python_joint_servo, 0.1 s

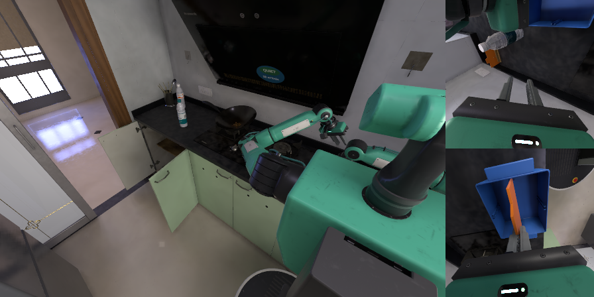R joints 78 11 -89 101 78 -78 0, 484 115 979, 0 23 -97, -100 0 0, 4. L joints 55 39 -42 106 -104 78 -137, 632 127 1103, 31 -58 -75, 24 81 -53, 30. Torso joints 701. Base. Camera -317 104 1687, 59 51 -63, 63 -77 -3
right.servo_j([1.364, 0.186, -1.551, 1.759, 1.365, -1.353, -0.005])
right.gripper.move(0.004)
left.servo_j([0.961, 0.673, -0.731, 1.858, -1.818, 1.370, -2.388])
left.gripper.move(0.030)
torso.move(0.701)
base.move(0.000, 0.000, 0.000)

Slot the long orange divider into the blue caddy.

right.servo_j([1.329, 0.187, -1.576, 1.744, 1.326, -1.325, -0.013])
right.gripper.move(0.000)
